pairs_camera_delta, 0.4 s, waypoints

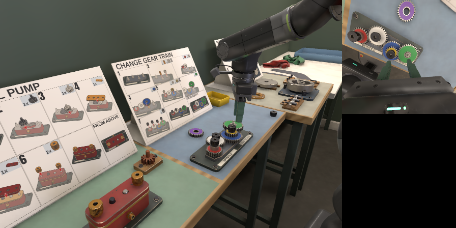R 225 4 798, 1 91 42, 12 -42 90, 43. Camera 442, -1 -91 -42

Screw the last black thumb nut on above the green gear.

position x=+70 y=-37 z=+59 rotation rx=-0.3 ry=-35.6 rz=-16.6 grip=+3
